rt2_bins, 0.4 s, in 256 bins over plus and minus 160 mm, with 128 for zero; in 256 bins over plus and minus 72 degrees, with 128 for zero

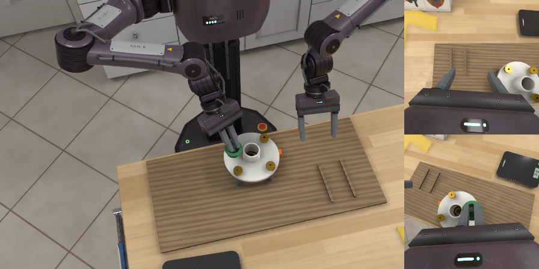R 485 -53 200, 52 24 -82, 42 -91 0, 10. L 494 188 185, 54 -5 -84, -8 -100 0, 76. Base. Camera 1159 -160 1366, -53 2 -85, 17 98 -8

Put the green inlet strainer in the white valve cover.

0 117 172 111 128 128 128 254 128 129 128 128 128 128 78 128 128 128
